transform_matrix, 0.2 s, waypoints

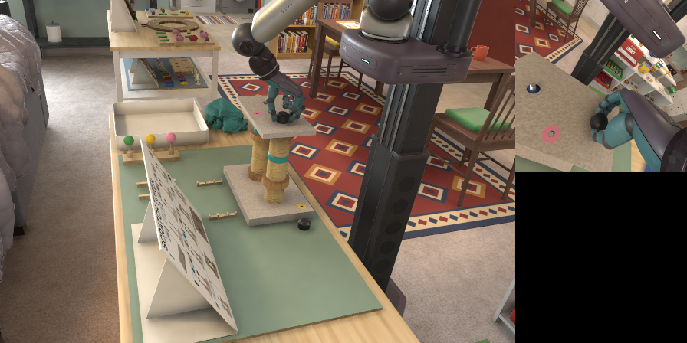R 368 72 311, 0 0 -100, -100 6 0, 28, tips 15 25 124, 24 68 125, 6 69 125, -10 41 57, -22 41 52. Base. Camera 795 1062 773, -30 -81 -51, -95 31 8
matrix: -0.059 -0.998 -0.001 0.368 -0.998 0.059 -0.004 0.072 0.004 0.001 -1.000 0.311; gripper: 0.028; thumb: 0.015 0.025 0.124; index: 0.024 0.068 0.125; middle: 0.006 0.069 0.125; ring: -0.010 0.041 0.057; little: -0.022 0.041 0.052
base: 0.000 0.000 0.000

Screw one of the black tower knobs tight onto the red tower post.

matrix: -0.445 -0.896 -0.004 0.367 -0.896 0.445 -0.005 0.073 0.006 0.001 -1.000 0.311; gripper: 0.014; thumb: 0.016 0.043 0.119; index: 0.022 0.060 0.123; middle: 0.006 0.061 0.122; little: -0.022 0.042 0.050
